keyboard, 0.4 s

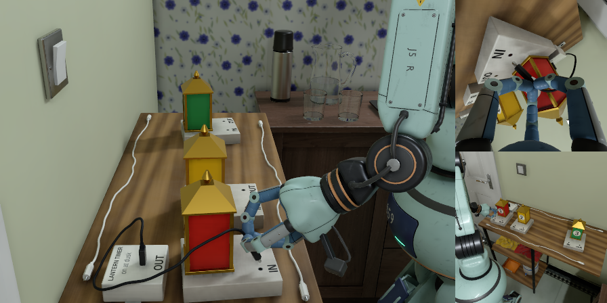R 34 409 611, -75 62 23, -66 -71 -25, 1, tips 0 -5 133, 12 7 134, -4 5 134. Base. Camera 493, 0 40 92, 100 -1 0

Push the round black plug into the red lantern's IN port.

> f10 w1 k4 e1 l1 x1 index 0 1 1 middle -1 1 1
